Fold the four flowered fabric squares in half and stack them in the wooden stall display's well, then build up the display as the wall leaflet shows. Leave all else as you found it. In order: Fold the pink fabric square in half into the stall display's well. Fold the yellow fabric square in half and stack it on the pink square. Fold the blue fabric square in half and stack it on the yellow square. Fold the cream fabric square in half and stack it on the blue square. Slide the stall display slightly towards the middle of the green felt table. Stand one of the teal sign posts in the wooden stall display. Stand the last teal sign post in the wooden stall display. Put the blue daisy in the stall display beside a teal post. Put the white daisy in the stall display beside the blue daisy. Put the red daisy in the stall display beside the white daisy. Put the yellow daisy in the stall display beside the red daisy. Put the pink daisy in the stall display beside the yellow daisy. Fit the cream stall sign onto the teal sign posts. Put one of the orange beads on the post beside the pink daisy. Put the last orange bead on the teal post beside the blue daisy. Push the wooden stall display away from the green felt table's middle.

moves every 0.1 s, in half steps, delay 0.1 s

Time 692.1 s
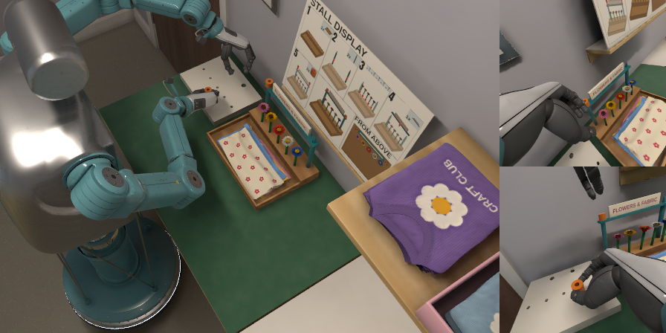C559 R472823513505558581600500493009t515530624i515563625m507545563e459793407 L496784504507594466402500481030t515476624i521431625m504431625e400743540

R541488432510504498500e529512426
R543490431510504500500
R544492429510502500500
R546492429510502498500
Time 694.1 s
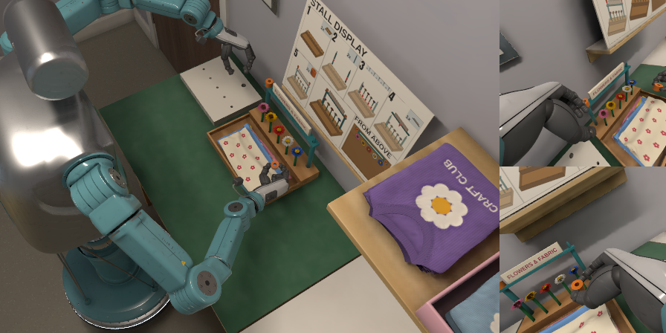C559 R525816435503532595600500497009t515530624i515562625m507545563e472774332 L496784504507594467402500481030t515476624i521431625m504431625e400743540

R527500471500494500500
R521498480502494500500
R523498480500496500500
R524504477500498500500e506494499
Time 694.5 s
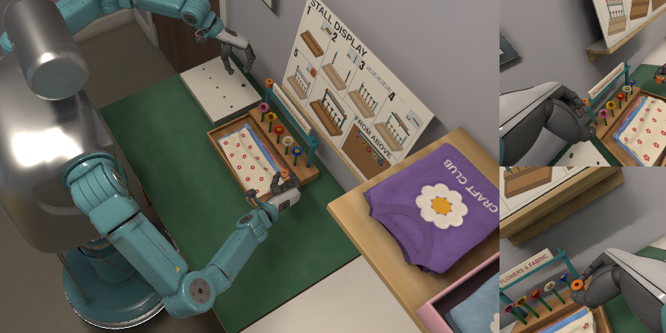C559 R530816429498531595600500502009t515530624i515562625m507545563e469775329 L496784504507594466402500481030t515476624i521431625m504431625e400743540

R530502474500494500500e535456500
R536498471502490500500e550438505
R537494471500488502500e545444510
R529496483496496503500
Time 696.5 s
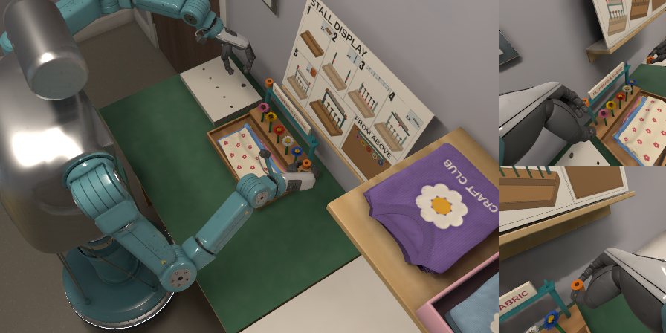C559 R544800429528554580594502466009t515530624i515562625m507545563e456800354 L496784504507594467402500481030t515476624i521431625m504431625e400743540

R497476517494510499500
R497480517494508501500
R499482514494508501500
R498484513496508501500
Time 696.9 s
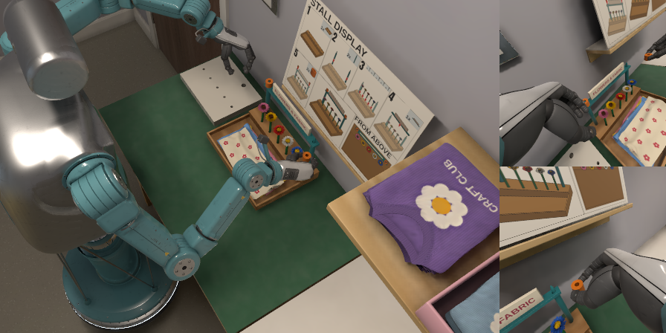C559 R544795433534557575591500458009t515530624i515562625m507545563e457801361 L496784504507594467402500481030t515476624i521431625m504431625e400743540

R497488509498506500500
R497494507
R498496502498502500500
hold
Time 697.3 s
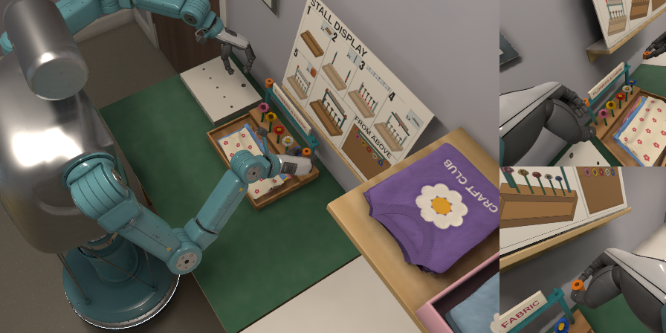C559 R544793434536558573589500455009t515530624i515562625m507545563e458801365 L496784504507594467402500481030t515476624i521431625m504431625e400743540

hold
R502502502
R503502506
R506500509
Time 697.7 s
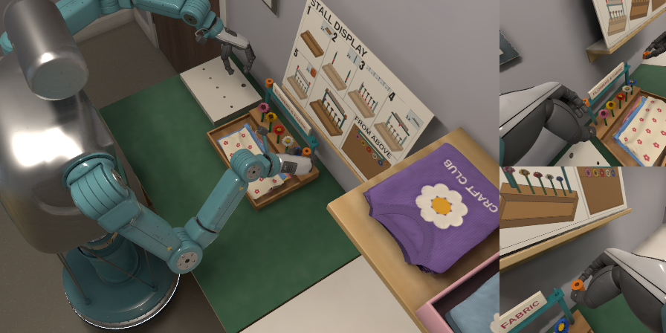C559 R544793434537559572589500455009t515530624i515562625m507545563e459801366 L496784504507594467402500481030t515476624i521431625m504431625e400743540

R507500515
R510500521
R513500528
R516500532
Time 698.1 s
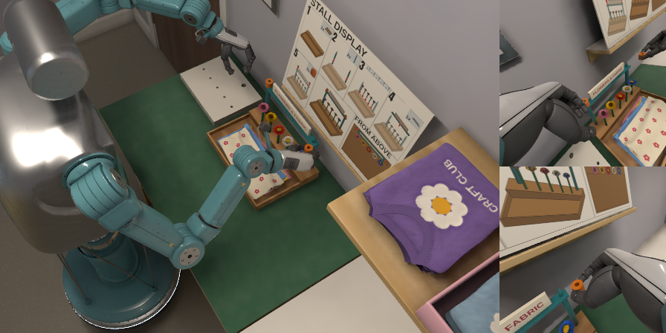C559 R546793438537559572589500455009t515530624i515562625m507545563e460801369 L496784504507594467402500481030t515476624i521431625m504431625e400743540

R518500531
R516500532
R513500528
R512500524
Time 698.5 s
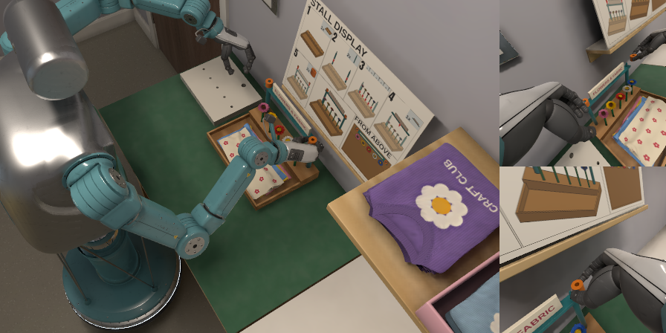C559 R549793445537559572589500455009t515530624i515562625m507545563e463799375 L496784504507594467402500481030t515476624i521431625m504431625e400743540

R510502521
R509502517
R506504513
R504502509
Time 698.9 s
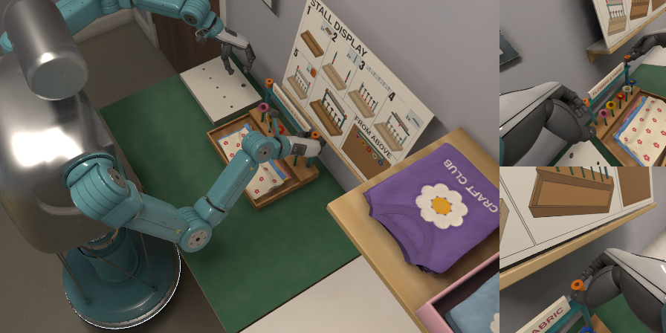C559 R551793449537559572589500455009t515530624i515562625m507545563e464798379 L496784504507594467402500481030t515476624i521431625m504431625e400743540

hold
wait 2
Rt500508498
hold
hold
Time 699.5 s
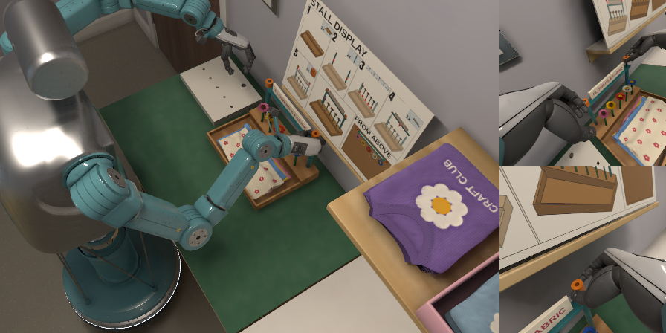C559 R552793450537559572589500455009t515530624i515562625m507545563e464798380 L496784504507594467402500481030t515476624i521431625m504431625e400743540

R502502500
R502504498
R500504498
R500504500
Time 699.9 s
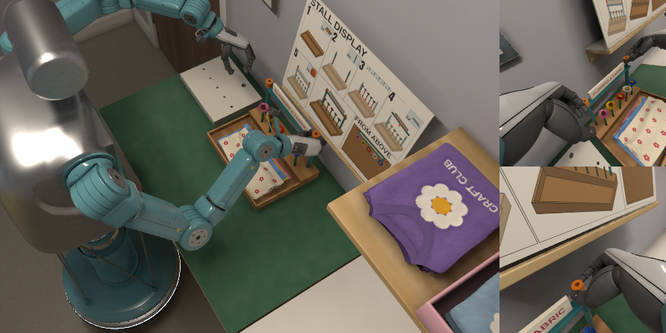C559 R552794450537559572589500455009t514530624i515563625m507545563e464798380 L496784504507594467402500481030t515476624i521431625m504431625e400743540

R500506500
R500506500
R500506500
R500506500
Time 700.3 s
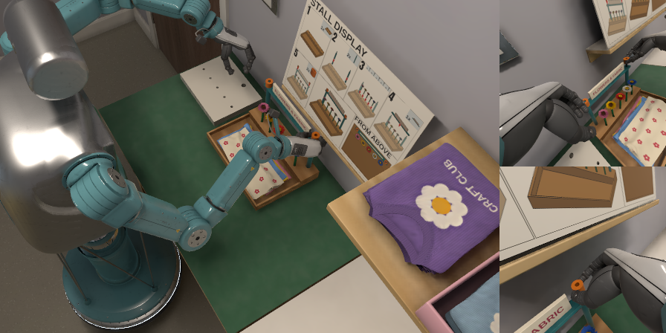C559 R552795449537559572589500455009t514530624i515563625m507545563e464798380 L496784504507594467402500481030t515476624i521431625m504431625e400743540

R500508500
R500508500
R500510500
R500510500
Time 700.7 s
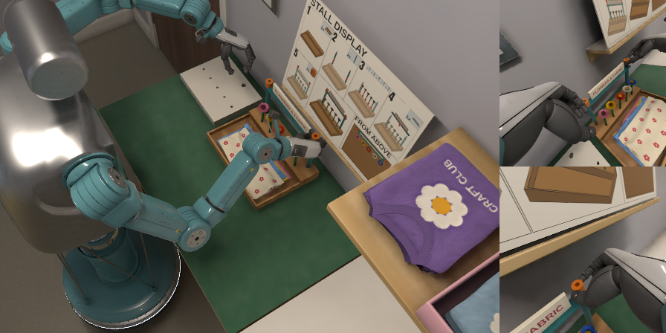C559 R552796449537559572589500455009t514530624i515563625m507545563e463799380 L496784504507594467402500481030t515476624i521431625m504431625e400743540

R500508500
R500506500
R500506500
R500506500
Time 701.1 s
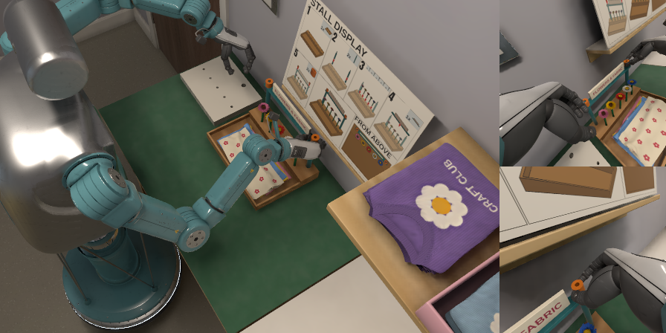C559 R552798449537559572589500455009t514530624i515563625m507545563e463799380 L496784504507594467402500481030t515476624i521431625m504431625e400743540

R500506500
R500506500
R500504500
R500504500e505498493
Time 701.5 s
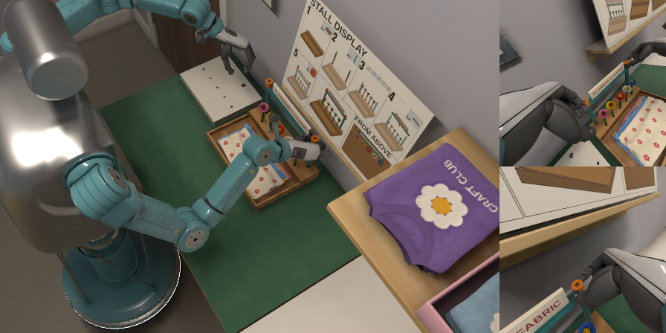C559 R552799449537559572589500455009t514530624i515563625m507545563e462799379 L496784504507594467402500481030t515476624i521431625m504431625e400743540

Re505498493
R500506500
hold
R500508502
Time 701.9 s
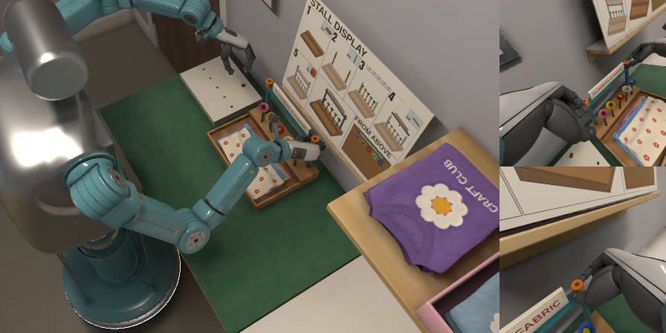C559 R552800449537559572589500455009t515530624i515562625m507545563e463799379 L496784504507594467402500481030t515476624i521431625m504431625e400743540

R500500500
hold
hold
hold
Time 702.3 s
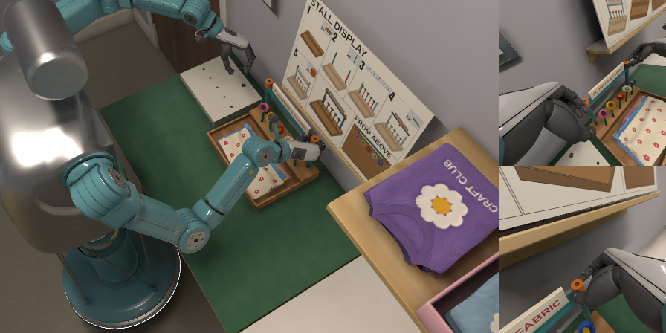C559 R552800449537559572589500455009t515530624i515562625m507545563e463799379 L496784504507594467402500481030t515476624i521431625m504431625e400743540

hold
hold
Rt500505499i501495499 L496500501t500505500i500495500m501496500
Rt500501500i500499500 L491502504t500510500i500490500m501490500
Rt500499500i500501500 L485502505502498500500t500515500i500485500m500485500
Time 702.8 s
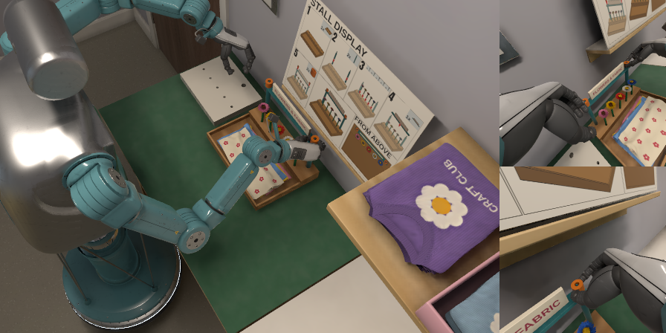C559 R552800449537559572589500455010t515529624i515563625m507545563e463799379 L496784504507594467402500481034t515478624i521429625m504428625e400743540

Rt500498500i500501500 L481502505502498502500t500517500i500483500m500483500
R497498496t500498500i500502500 L477504506502498502500t500518500i500482500m500482500
R494492491t500498500 L471506509504498501500t500519500i500482500m500482500
R491486483 L465506510504498501500t501517498i500485499m500483500
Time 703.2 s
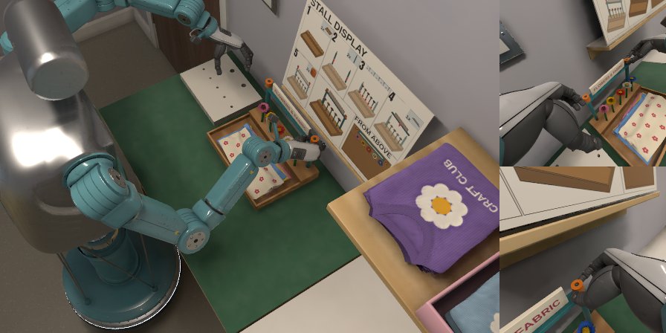C559 R551799449537559572589500455013t515527624i515565625m507545563e463799378 L491785505507595468402500479076t515498625i522407626m504407625e396743542

R488484478i500502500m500499505 L459504511504496501500i500491499
R485480470t500499500i500502500m500499506 L458506514504496501500
R480478465i500502500 L456508514505496503500t500502500
R469484465498498500500i500502500 L455508512505498503500
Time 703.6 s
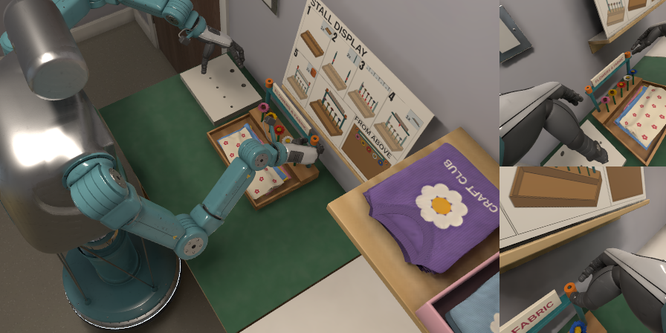C559 R549796445537559572589500455014t515526624i515567625m507544567e462800375 L484786508507596472403501477096t516511623i522396625m504394625e389743545

R460492467m500500502 L455506512505498503500
R446506469496498503500m500500502e471514461 L454506514505496503500
R434518469494498503500m500500502e462516458 L454506514504496501500
R428526472492498503500m500500502e452516458 L455508512506496501500
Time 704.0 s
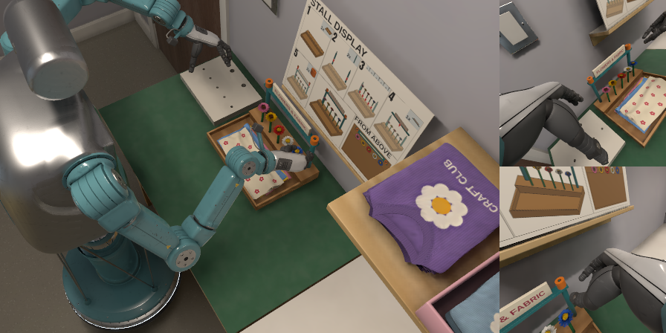C559 R539795437535561571590500456016t515526624i515569625m507544570e457802367 L473787511506597476403500474096t515512623i522396625m504393625e381743548

R426532475493498505500m500500502e447516463 L455506512
R428536482493498505500m500500502e446514469 L456506514505496503500
R429538490492498503500m500500502e447514475 L456506514505496503500
R429540498492498503500m500500502e446512481 L456506514507498503500
